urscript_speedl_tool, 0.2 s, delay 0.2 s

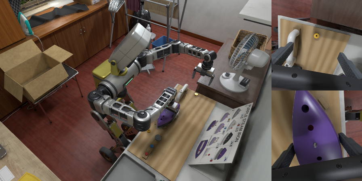R 207 1005 714, 0 100 0, -81 0 59, 104. L 466 895 922, 0 100 0, 81 0 -58, 110. Base. Camera 1065, 0 74 68, 100 0 0

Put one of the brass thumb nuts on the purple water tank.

speedl(in_tool([0.003, 0.003, -0.020, 0.00, 0.00, 0.00]), a=5) # right
rq_move(0) # right
speedl(in_tool([0.000, 0.000, 0.000, 0.00, 0.00, 0.00]), a=5) # left
rq_move(0) # left
set_base([0.000, 0.000, 0.00])
